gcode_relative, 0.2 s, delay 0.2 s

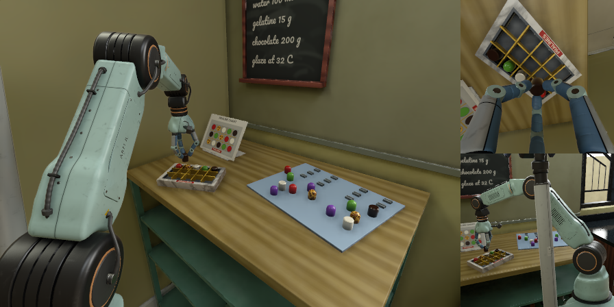R 421 384 111, 1 -1 -100, -70 71 -1, 21, tips 0 -19 146, 16 9 147, -16 9 146. Base. Camera -34 -344 454, 64 67 -39, 71 -70 -3

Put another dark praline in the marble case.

G91 G1 X-6.7 Y9.9 Z-22.8 A0.2 B0.0 C-0.8 S6.8
